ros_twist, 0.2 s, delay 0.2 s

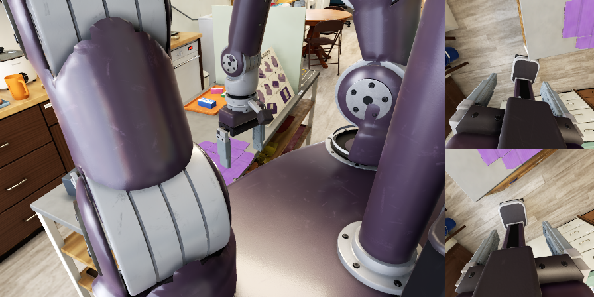R 318 -141 283, 0 0 -100, 0 -100 0, 94. L 386 148 274, 0 0 -100, 0 -100 0, 94. Base. Camera -121 258 673, 67 -52 -53, -63 -77 -5

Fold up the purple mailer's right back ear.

right_twist: {linear: {x: 0.001, y: -0.002, z: 0.000}, angular: {x: 0.00, y: 0.00, z: 0.00}}
right_gripper: {position: 0.094}
left_twist: {linear: {x: 0.001, y: -0.002, z: 0.000}, angular: {x: 0.00, y: 0.00, z: 0.00}}
left_gripper: {position: 0.094}
cmd_vel: {linear: {x: 0.111, y: -0.290}, angular: {z: 0.22}}
